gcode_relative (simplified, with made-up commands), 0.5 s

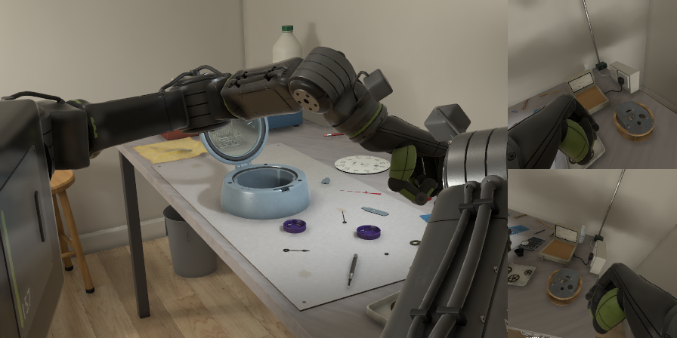R 572 -122 234, 3 34 -94, 99 13 8, 0, tips 21 44 81, 17 48 125, 6 44 74, -10 40 66, -22 39 59. L 565 118 228, 15 -32 -94, -97 -22 -8, 0, tips 21 -44 80, 18 -48 124, 6 -43 75, -10 -40 66, -22 -39 59. Base. Camera 259 -586 554, 11 94 -33, 99 -13 -4

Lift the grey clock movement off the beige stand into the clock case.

T1 G91 G1 X89.2 Y23.5 Z-38.9 A3.1 B0.1 C5.3 S0.0
T2 G91 G1 X55.3 Y-26.5 Z-71.2 A-2.1 B-0.5 C3.6 S0.0
